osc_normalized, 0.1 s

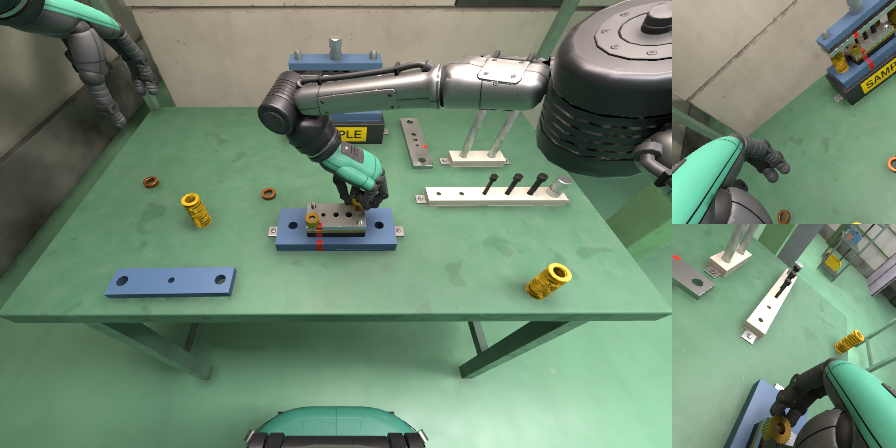R 499 -40 75, -2 -1 -100, -5 -100 1, 20, tips 17 30 124, 24 66 126, 5 64 125, -10 43 56, -22 42 51. L 517 287 260, -1 0 -100, -100 0 1, 71, tips 15 -4 124, 24 -89 125, 6 -89 125, -10 -40 66, -21 -39 59. Base. Head 0 44. Camera 138 0 462, 62 0 -79, 0 -100 0

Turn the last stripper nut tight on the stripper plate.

[0.004, 0.004, 0.000, -0.002, -0.003, 0.351, 0.54, 0.000, -0.007, 0.001, -0.003, 0.011, 0.002, -0.002, 0.006, 0.002, 0.000, 0.000, 0.000, 0.000, 0.000, 0.000, 0.000, 0.000, 0.000, 0.000, 0.000, 0.000, -0.47, 0.000, 0.000, 0.000, 0.000, 0.000, 0.000, 0.000, 0.000, 0.000, 0.000, 0.000, 0.000, 0.000, 0.000, 0.000, 0.000, 0.000, 0.000, 0.000, 0.000]
